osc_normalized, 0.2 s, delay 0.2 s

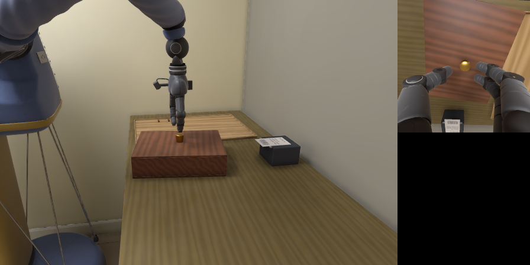R 615 -318 157, 0 0 -100, 13 99 0, 50, tips 0 -37 176, 15 37 178, -15 36 178. Base. Camera 386 -1275 475, 29 90 -34, 95 -30 1

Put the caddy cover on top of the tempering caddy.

[-0.214, 0.027, 0.133, 0.000, 0.000, 0.000, 0.21, 0.000, 0.000, 0.000, 0.000, 0.000, 0.000, 0.000, 0.000, 0.000, 0.000, 0.000, 0.000]
